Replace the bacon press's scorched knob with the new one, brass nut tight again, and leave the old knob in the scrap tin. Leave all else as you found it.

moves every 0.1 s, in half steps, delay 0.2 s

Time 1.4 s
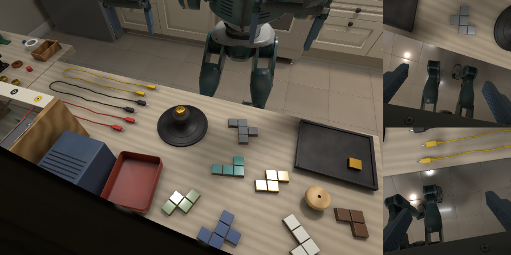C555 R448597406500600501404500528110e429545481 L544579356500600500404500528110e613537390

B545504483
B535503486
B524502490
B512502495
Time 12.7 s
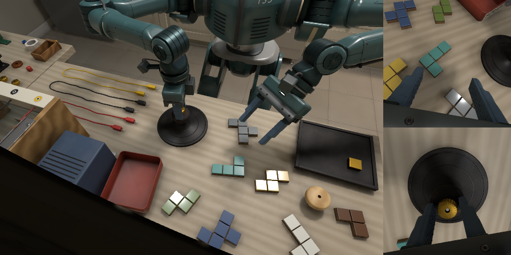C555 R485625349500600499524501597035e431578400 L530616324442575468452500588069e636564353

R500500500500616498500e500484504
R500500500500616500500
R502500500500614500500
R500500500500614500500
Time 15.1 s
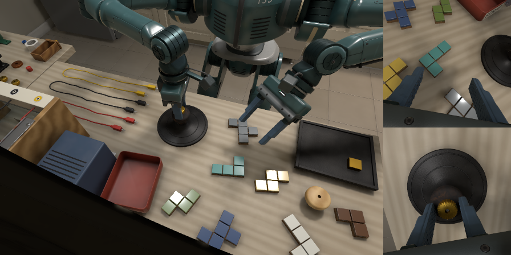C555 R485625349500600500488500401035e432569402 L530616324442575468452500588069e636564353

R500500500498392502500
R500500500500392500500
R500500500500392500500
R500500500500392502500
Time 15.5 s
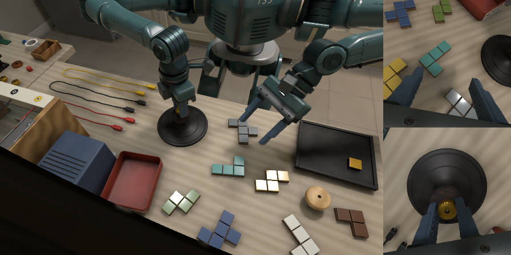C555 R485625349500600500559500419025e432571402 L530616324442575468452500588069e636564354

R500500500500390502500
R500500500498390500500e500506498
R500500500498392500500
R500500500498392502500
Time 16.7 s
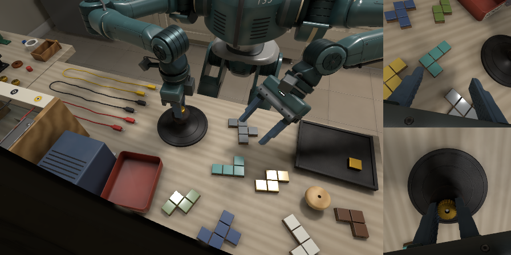C555 R485625349499600500513500599025e431578400 L530616324442575468452500588069e636564353

R502500502500390500500
R502500502498392500500
R502500502498392500500
R502500502500390500500
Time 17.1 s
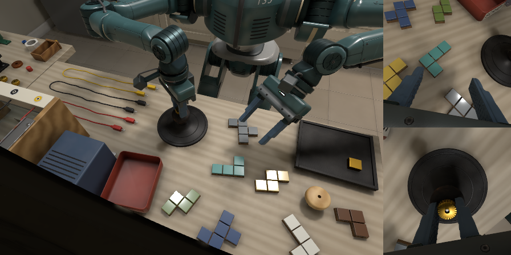C555 R485625349500600500438500579025e431580400 L530616324442575468452500588069e636564354

R500500502500390502500e500500500
R500500502500392502500
R500500502500392502500
R500500502500398502500
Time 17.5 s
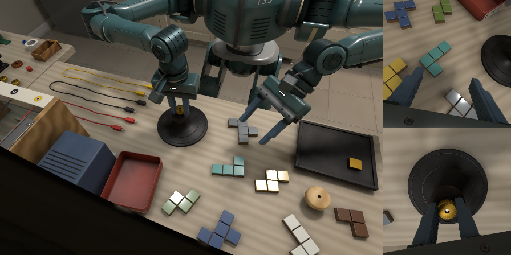C555 R485625349500600499401500511025e431582400 L530616324442575468452500588069e636564354

R500500502500436500500
R500500502500476500500
hold
hold
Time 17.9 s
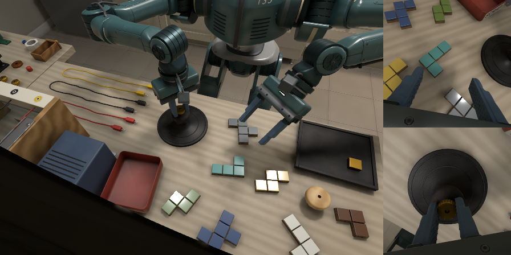C555 R485625349501600500415501448025e431583400 L530616324442575468452500588069e636564354

R500500502500524500510
R500500502500550500500
R498500500500578500500
R498500500502596500500
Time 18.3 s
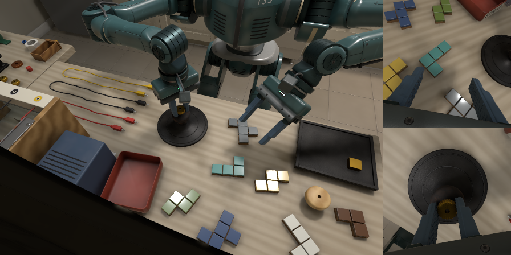C555 R486625349501600500413501451030e431583400 L530616324442575468452500588069e636564354

R500500500502604500500
R502500500500606500500e500486502
R500500500500606500500
R498500500500606498500
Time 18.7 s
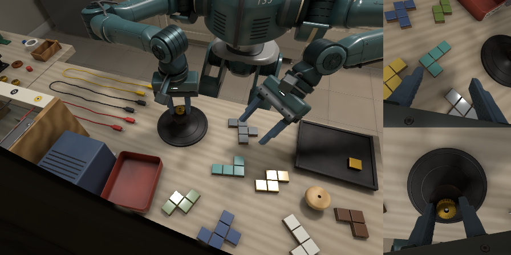C555 R485625349500600500401500513035e431582400 L530616324442575468452500588069e636564354

R500500500500606498500
R500500500500606500500
R500500500500606500500
R500500500500606500500
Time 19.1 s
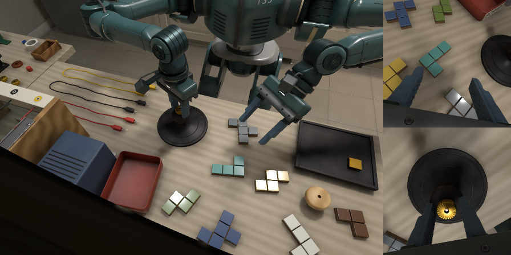C555 R485625349500600500439500579035e431580400 L530616324442575468452500588069e636564354

R500500500500606498500e500488502
R500500500500606498500
R500500500500606500500
R500500500500606500500
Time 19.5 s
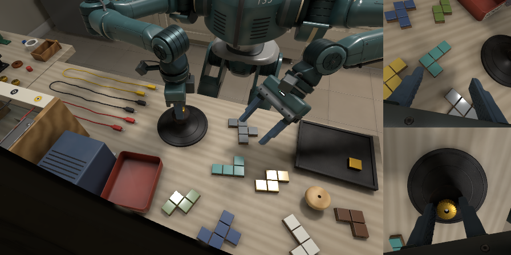C555 R485625349500600500512500599035e431578400 L530616324442575468452500588069e636564353

R502498500500606500500
R500500500500606498500
R500500500500606498500e500486504
R500500500500606500500
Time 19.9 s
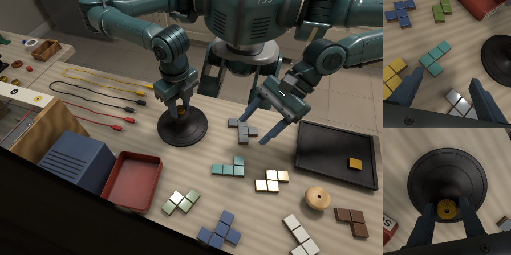C555 R485625349499600500578501563035e431576400 L530616324442575468452500588069e636564353

R500500500500606500500
R500502500500606498500
R500500500500606498500
R500498500502606498500
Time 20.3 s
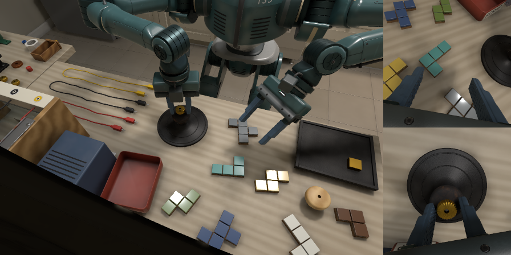C555 R485625349499600500600501490035e431574401 L530616324442575468452500588069e636564353

R502500500502606500500e502482504
R500500500500606500500
R500500500500606500500
R500500500500606498500
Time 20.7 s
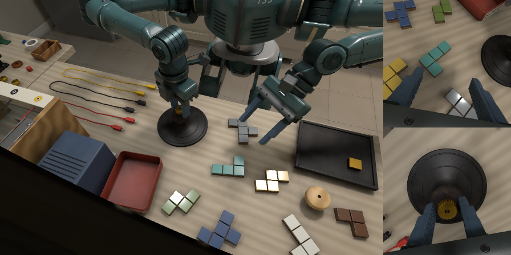C555 R485625349500600501564500423035e431572401 L530616324442575468452500588069e636564353

R500500500500606498500
R500498500500600500500
R500500500502564500500
hold
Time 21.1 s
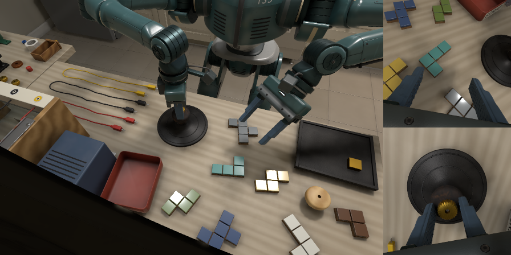C555 R485625349501600500492500400035e432569402 L530616324442575468452500588069e636564353

hold
hold
R500500500500488500465
R500500500500472500500
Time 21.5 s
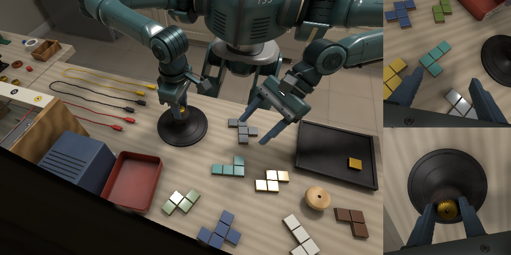C555 R485625349500600501464501407035e432568402 L530616324442575468452500588069e636564353

R500500500500444500500
R500500502500420500500e500506498
R500500500498402500500
R500500500498394500500
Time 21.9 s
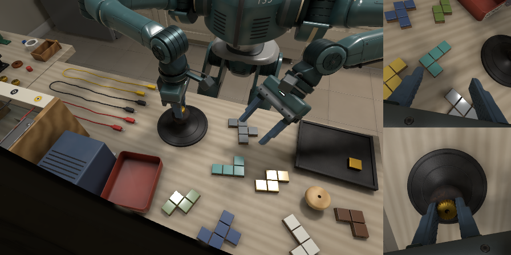C555 R485625349500600501485501401026e432569402 L530616324442575468452500588069e636564353

R500500500500392502500
R500500500498392502500
R500500500498390500500
R500500500500390500500
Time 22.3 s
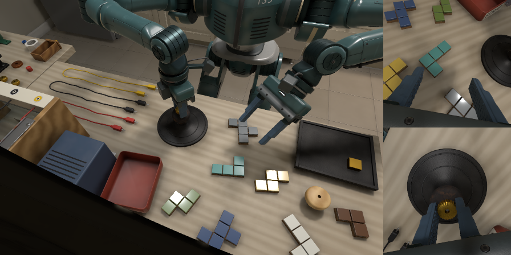C555 R485625349500600501556501417026e432571401 L530616324442575468452500588069e636564353

R500500500500390500500e500506498
R500500500498390500500
R500500500498392500500
R500500500500392502500
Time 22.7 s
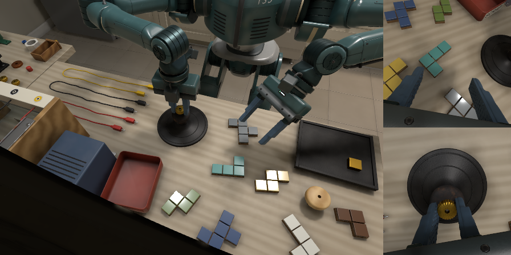C555 R485625349500600501598500483026e431574401 L530616324442575468452500588069e636564354

R500500500500390502500
R500500500498390502500
R500500500498390500500
R500500500498390500500
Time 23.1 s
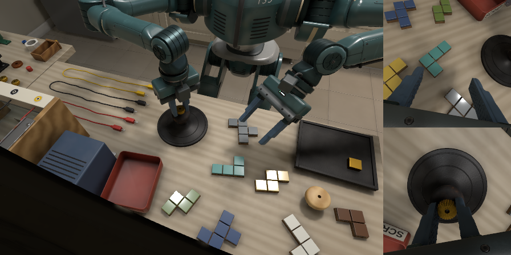C555 R485625349500600501581500558026e431576400 L530616324442575468452500588069e636564353

R500500500498392502500e500502500
R500500500498392502500
R502500500498390502500
R502500500500390500500
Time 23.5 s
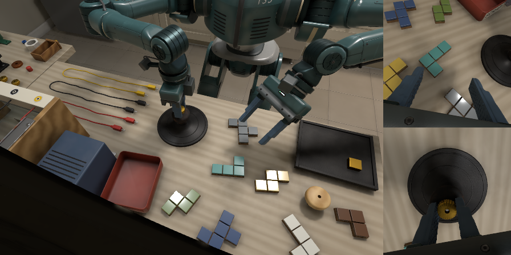C555 R485625349500600500515500599026e431578400 L530616324442575468452500588069e636564353

R502500500500390500500
R500500502500390500500
R500500502500390500500
R500500502500392500500e500500500
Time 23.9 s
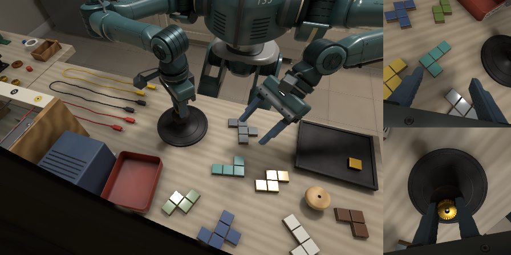C555 R485625349500600500439500580026e431580400 L530616324442575468452500588069e636564354

R500500502500392500500
R500500502498390502500
R500500502498390502500
R500500502500398500500
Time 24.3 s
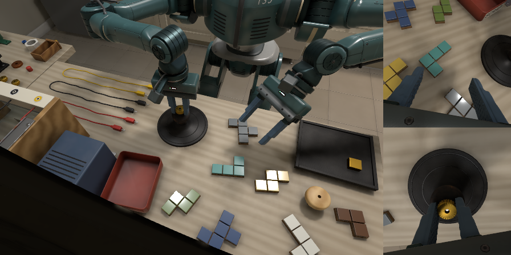C555 R485625349501600500401501512026e431581400 L530616324442575468452500588069e636564354

R500500502502436502500
R500500502500476502500
hold
R500500502500500500500
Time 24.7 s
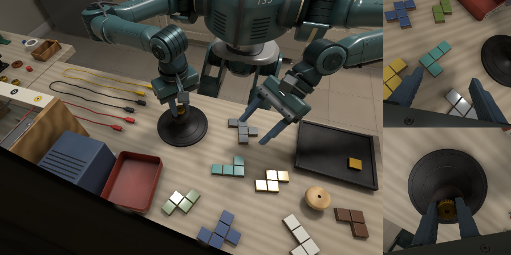C555 R485625349501600500415500448026e431583399 L530616324442575468452500588069e636564354

hold
R500500502500504500510
R500500502500524500509
R500500502500550500500
R498500500500576500500
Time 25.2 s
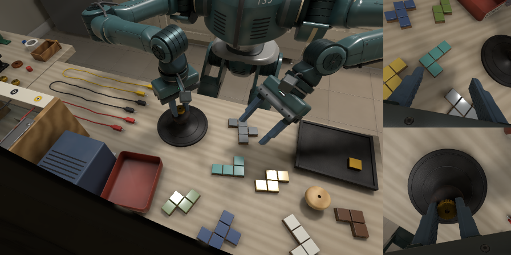C555 R485625349501600500415500447026e431583399 L530616324442575468452500588069e636564354

R500500498502596500500
R500500500500604498500
R500500500500606498500e498486504
R500500500500606500500
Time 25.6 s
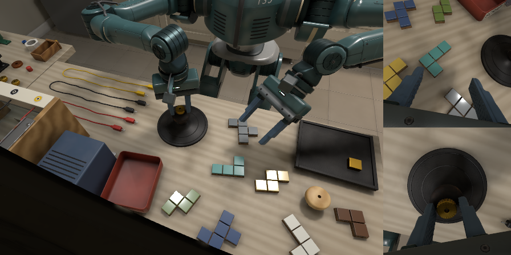C555 R485625349500600500400500495035e431582400 L530616324442575468452500588069e636564354

R500498500500606500500
R500500500500606498500
R498500500500606498500
R500500500500606498500
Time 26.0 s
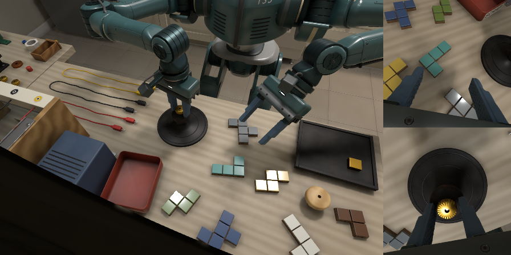C555 R485625349500600499425500566035e431580400 L530616324442575468452500588069e636564354

R500500500500606500500
R500500500502606500500
R500500500502606498500e502484502
R500500500500606498500
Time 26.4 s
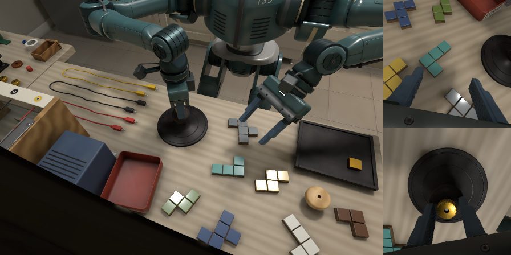C555 R485625349500600499493501600035e431579400 L530616324442575468452500588069e636564353

R500500500500606500500
R500500500500606500500
R500500500500606500500
R500500500500606500500
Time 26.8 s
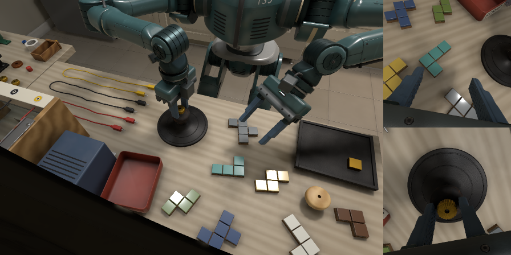C555 R485625349500600500565500576035e431576401 L530616324442575468452500588069e636564354

R502500500500606498500
R502500500500606498500
R500500500500606500500
R500500500500606500500
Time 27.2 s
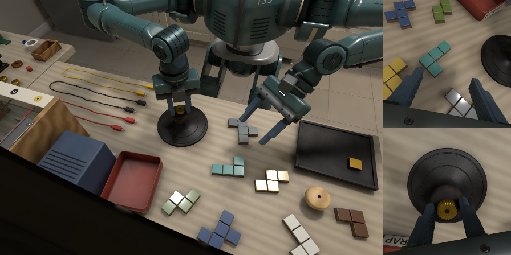C555 R485625349500600500600500509035e431575401 L530616324442575468452500588069e636564354

R500498500500606498500e502482504
R500500500500606498500
R500500500502608500500
R500500500502606500500
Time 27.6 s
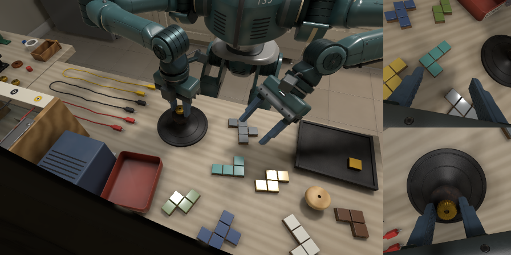C555 R485625349500600500577500437035e431572401 L530616324442575468452500588069e636564354

R500500500500606498500
R500500500500606498500
R500500500500600500500
R502500500500564500500
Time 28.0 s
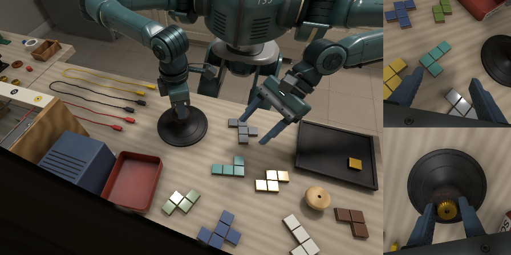C555 R485625349500600500510500401035e432569402 L530616324442575468452500588069e636564354

hold
hold
hold
R498500500500488500465
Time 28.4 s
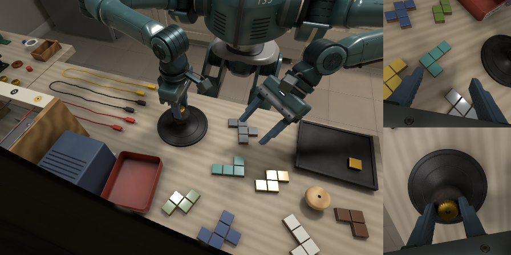C555 R486625349501600500463500407035e432568402 L530616324442575468452500588069e636564354

R498500498500472500500
R498500498500444500500
R500500500500418502500
R500500500500402502500e500504498
